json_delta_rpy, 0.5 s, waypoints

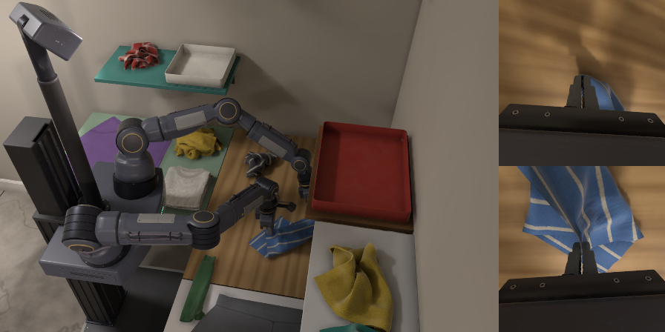R 554 122 789, 7 0 -100, 3 -100 0, 3. L 725 222 812, 36 -25 -90, 3 -96 28, 2. Base. Camera 681 -927 2154, -13 70 -70, 99 16 -2

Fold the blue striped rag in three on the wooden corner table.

{"right": {"position": {"x": -0.4, "y": -1.8, "z": 10.1}, "rotation": {"roll": 0.0, "pitch": 0.1, "yaw": 0.2}, "grip": 0.04}, "left": {"position": {"x": -0.3, "y": -0.5, "z": 0.3}, "grip": 0.04}, "base": {"forward": 0.3, "left": 0.0, "turn_left": 0.0}}
